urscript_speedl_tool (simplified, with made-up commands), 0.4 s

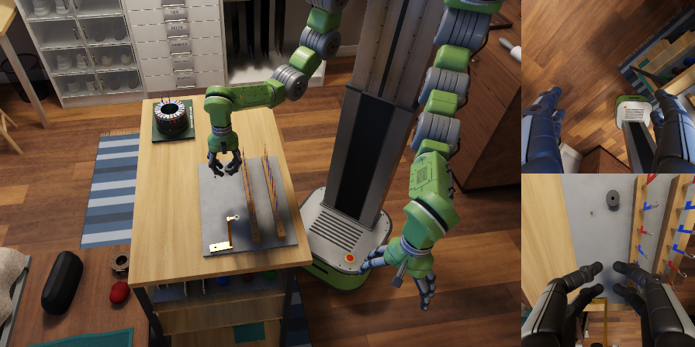R -109 936 878, 2 100 -9, 99 0 15, 13, tips 18 -14 146, 18 15 147, -18 14 146, -18 -15 146. L 308 831 431, 0 100 0, -82 0 57, 126, tips 18 74 147, 18 -74 147, -18 -74 147, -18 74 147. Base. Camera 1908, 0 74 68, 100 0 0

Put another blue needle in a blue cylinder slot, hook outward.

right: speedl(in_tool([-0.253, 0.109, 0.048, 0.01, -0.04, 0.00]), a=5)
right: rq_move(229)
right: set_thumb([0.000, 0.000, 0.000])
right: set_index([0.000, 0.000, 0.000])
right: set_middle([0.000, 0.000, 0.000])
right: set_ring([0.000, 0.000, 0.000])
left: speedl(in_tool([0.000, 0.000, 0.000, 0.00, 0.00, 0.00]), a=5)
left: rq_move(0)
left: set_thumb([0.000, 0.000, 0.000])
left: set_index([0.000, 0.000, 0.000])
left: set_middle([0.000, 0.000, 0.000])
left: set_ring([0.000, 0.000, 0.000])
set_base([0.000, 0.000, 0.000])
